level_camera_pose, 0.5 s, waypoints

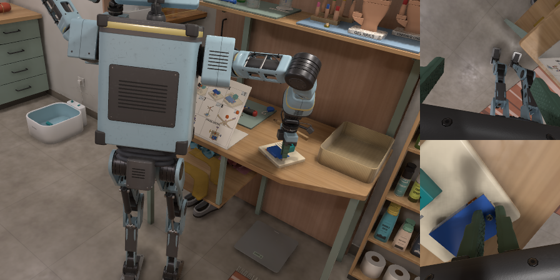R 392 848 1296, 1 100 -1, 7 -1 -100, 15. L -397 542 1709, 0 100 0, 99 0 -10, 110. Base. Camera 900, 4 53 85, 100 -8 0
R598712574501600499507499400015 L401636677500600500599500490110 B500500500

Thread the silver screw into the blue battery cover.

R598712574501600499594499466015
